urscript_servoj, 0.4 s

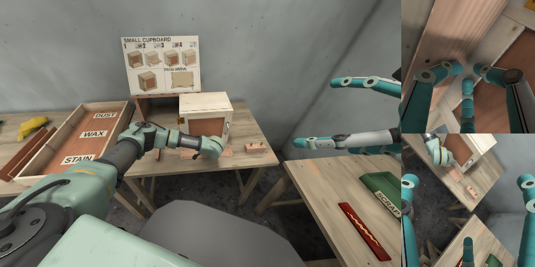R joints 91 48 -32 143 -124 121 -85, 373 -151 482, 58 46 -67, 70 -70 12, 142, tips 0 -82 147, 71 41 147, -71 41 147. L joints 65 23 -98 89 56 -100 19, 607 165 33, 59 31 -75, -7 94 33, 19, tips 0 17 147, 16 -9 147, -14 -9 147. Torso joints 407. Base. Head 19 45. Camera 102 25 664, 66 23 -71, 32 -95 0
servoj([1.5911, 0.8447, -0.5611, 2.5013, -2.1672, 2.1155, -1.4806]) # right
rq_move(0) # right
set_thumb([0.000, -0.082, 0.147]) # right
set_index([0.071, 0.041, 0.147]) # right
set_middle([-0.071, 0.041, 0.147]) # right
servoj([1.1404, 0.4038, -1.7042, 1.5610, 0.9765, -1.7521, 0.3308]) # left
rq_move(221) # left
set_thumb([0.000, 0.017, 0.147]) # left
set_index([0.016, -0.009, 0.147]) # left
set_middle([-0.014, -0.009, 0.147]) # left
set_torso([0.407])
set_base([0.000, 0.000, 0.0000])
set_head([0.3274, 0.7904])

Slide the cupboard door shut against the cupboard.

servoj([1.5910, 0.8442, -0.5620, 2.5005, -2.1679, 2.1153, -1.4812]) # right
servoj([1.1381, 0.4070, -1.7016, 1.6003, 0.9924, -1.7997, 0.3670]) # left
rq_move(209) # left
set_thumb([0.000, 0.022, 0.147]) # left
set_index([0.017, -0.010, 0.147]) # left
set_middle([-0.020, -0.009, 0.148]) # left
set_base([0.000, 0.000, -0.0001])
